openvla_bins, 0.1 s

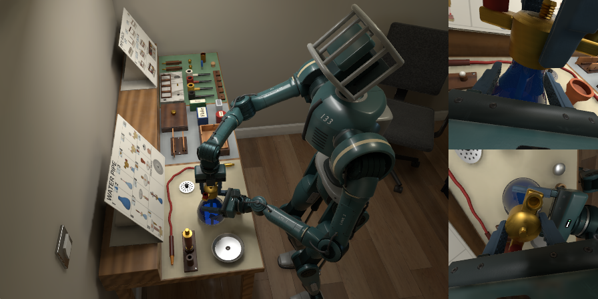R -50 154 1431, 0 70 71, 100 -6 5, 54. L -64 200 1483, -94 -6 33, 28 -69 67, 72. Base. Camera 1291, 0 -70 -71

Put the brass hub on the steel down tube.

128 128 128 128 160 159 102 128 128 128 128 128 128 147 128 128 128
